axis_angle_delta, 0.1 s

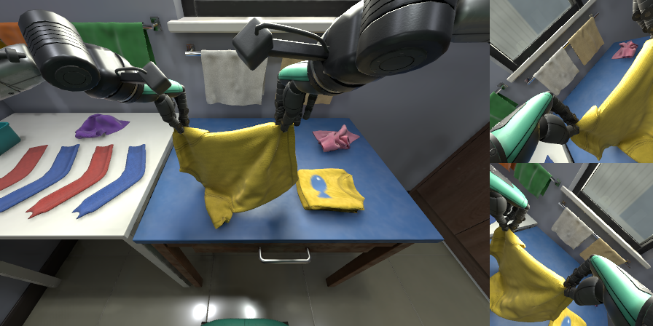R 475 -75 1032, 17 3 -98, 98 13 17, 0, tips 14 40 125, 22 51 126, 7 52 126, -13 47 122, -28 48 109. L 531 146 988, 15 -5 -99, -93 34 -16, 0, tips 15 -38 125, 22 -51 126, 7 -51 126, -13 -47 121, -28 -49 109. Base. Head 0 33. Camera 182 0 1218, 70 0 -71, 0 -100 0

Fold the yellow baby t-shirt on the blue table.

right position: -0.2 -0.1 -0.3; rotation: -0.02 0.07 -1.00 0.2; thumb: 0.6 4.0 -2.2; index: -0.3 -2.2 -1.1; middle: -0.2 -1.2 -0.6; ring: 0.0 0.0 0.0; little: 0.0 0.1 0.0
left position: -0.1 0.2 0.0; rotation: -0.03 0.02 1.00 0.3; thumb: 0.5 -4.1 -2.2; index: -0.4 2.4 -1.2; middle: -0.2 1.3 -0.7; ring: 0.0 0.0 0.0; little: 0.0 -0.1 0.0
base: 0.0 0.0 0.0
